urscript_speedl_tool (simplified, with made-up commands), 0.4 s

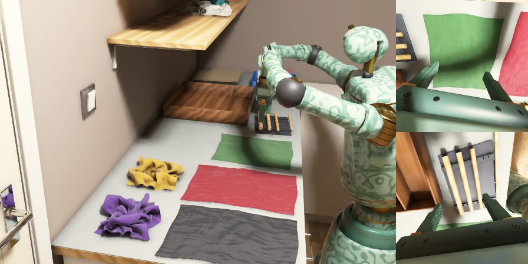R 334 609 1838, -1 100 0, 99 1 -12, 85. L 277 581 1547, 0 100 0, -39 0 -92, 95. Base. Camera 740, 1 39 92, 100 -3 0

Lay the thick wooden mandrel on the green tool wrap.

right: speedl(in_tool([-0.002, -0.016, 0.023, 0.00, 0.00, 0.00]), a=5)
right: rq_move(88)
left: speedl(in_tool([-0.022, 0.065, 0.018, 0.00, 0.00, 0.55]), a=5)
left: rq_move(53)
set_base([0.000, 0.000, 0.000])
